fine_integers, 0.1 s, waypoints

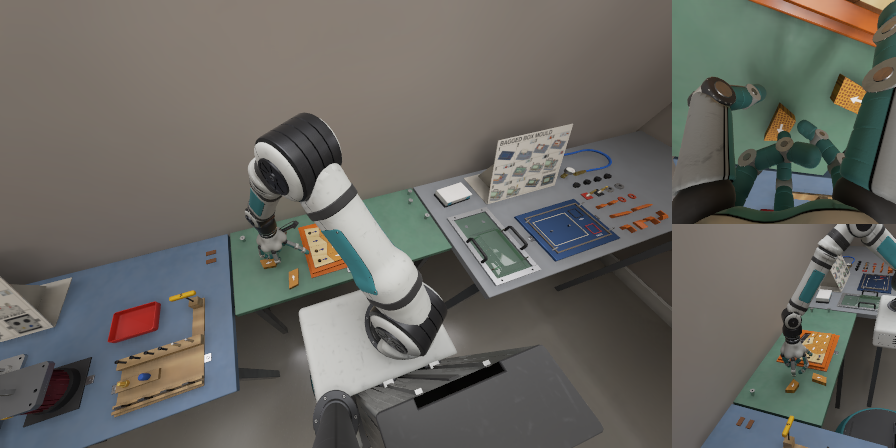R 461 266 64, -3 1 -100, -79 62 3, 47, tips 0 -45 147, 112 -37 129, 15 20 146, -14 20 147, 20 7 93. Base. Camera 10 167 867, 53 -17 -83, -30 -95 0
46112,26636,6383,13641,-27997,-318,4685,0,-4482,14659,11215,-3650,12926,1501,1986,14609,-1430,1996,14687,1993,666,9333,0,0,0

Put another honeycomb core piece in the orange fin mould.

45497,28265,6258,16298,-26672,-286,4644,0,-4460,14714,11145,-3594,12906,1565,1981,14623,-1449,2007,14652,2003,667,9322,34,38,3
